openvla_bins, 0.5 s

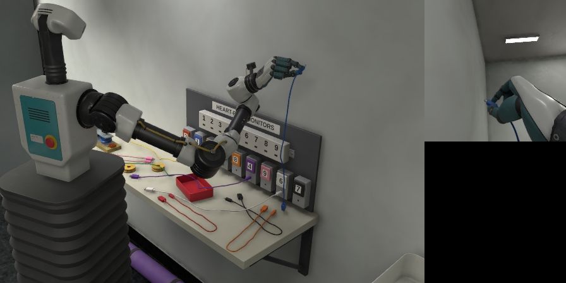R 278 -232 1482, 97 12 -19, -8 -60 -80, 1, tips 17 36 124, 16 58 125, 7 45 63, -10 44 55, -22 42 51. Base. Camera 1829, 1 -91 -41

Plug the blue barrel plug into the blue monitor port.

133 120 142 136 109 123 1 128 128 128 128 128 128 128 128 128 128 128 128 128 128 128 128 128 128
